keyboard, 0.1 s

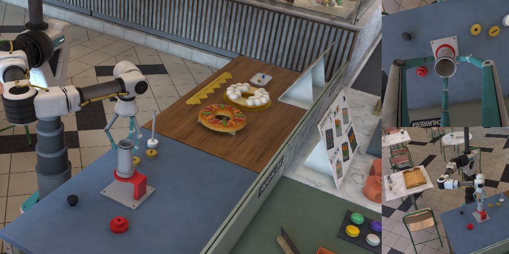R -153 958 1373, 0 100 0, 94 0 33, 64, tips 0 -39 199, 33 19 199, -33 19 199. Base. Camera 1170, 5 53 85, 100 -9 0

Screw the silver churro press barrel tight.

> x9
